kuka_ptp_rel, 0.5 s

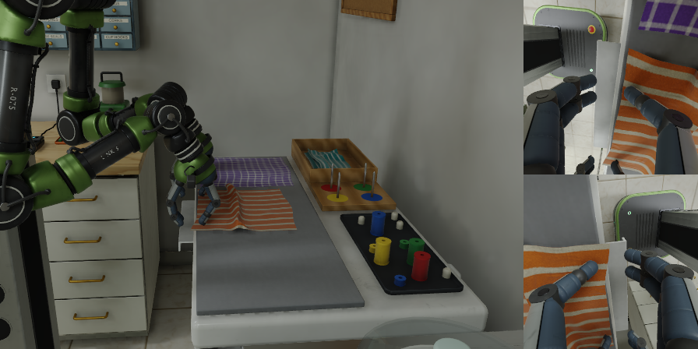R joints -29 -22 135 -17 -83 -153, 330 -112 31, -9 -1 -100, -100 0 9, 32, tips 0 -24 145, 12 25 147, -12 25 147. L joints -40 -17 132 -22 -87 -145, 329 60 31, -8 1 -100, 100 0 -8, 33, tips 0 25 145, 12 -25 147, -12 -24 147. Torso joints 628. Base. Camera 353 -1169 513, 12 93 -34, 99 -12 2

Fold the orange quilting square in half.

R: PTP_REL {A1 0.50, A2 2.19, A3 3.06, A4 0.37, A5 -4.91, A6 -1.91}
R: GRIP(33.8)
R: SET_thumb({thumb_x 0.0, thumb_y -2.1, thumb_z 0.4})
L: PTP_REL {A1 0.53, A2 2.19, A3 3.00, A4 0.28, A5 -4.65, A6 -2.35}
L: GRIP(33.8)
L: SET_thumb({thumb_x 0.0, thumb_y 2.9, thumb_z 0.0})
